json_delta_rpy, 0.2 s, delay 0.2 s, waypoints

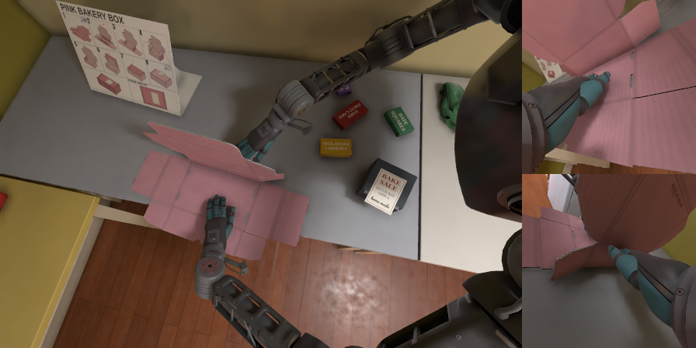R 495 36 823, 7 6 -100, 71 70 9, 29, tips 55 104 74, 27 144 96, 5 153 102, -18 145 98. L 548 297 756, 7 -12 -99, -43 89 -14, 30, tips 55 -104 74, 26 -143 96, 4 -154 102, -18 -145 97. Base. Camera 349 318 1545, 17 -28 -95, -95 -29 -9

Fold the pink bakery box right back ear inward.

{"right": {"position": {"x": -8.0, "y": -15.0, "z": -14.0}, "rotation": {"roll": 2.0, "pitch": -1.4, "yaw": 0.0}, "grip": 0.30, "thumb": {"thumb_x": -0.1, "thumb_y": 0.1, "thumb_z": 0.4}, "index": {"index_x": 1.6, "index_y": -0.6, "index_z": -0.4}, "middle": {"middle_x": -0.7, "middle_y": 0.6, "middle_z": -0.9}, "ring": {"ring_x": 0.3, "ring_y": 0.0, "ring_z": -0.1}}, "left": {"position": {"x": -4.6, "y": -0.7, "z": -7.6}, "rotation": {"roll": 2.0, "pitch": 1.6, "yaw": -0.4}, "grip": 0.15, "thumb": {"thumb_x": 0.5, "thumb_y": 0.1, "thumb_z": 0.8}, "index": {"index_x": 0.0, "index_y": -0.1, "index_z": -0.1}, "middle": {"middle_x": 2.2, "middle_y": 13.2, "middle_z": 12.9}, "ring": {"ring_x": 0.0, "ring_y": 0.7, "ring_z": 0.6}}, "base": {"forward": -0.1, "left": 0.0, "turn_left": -0.1}}
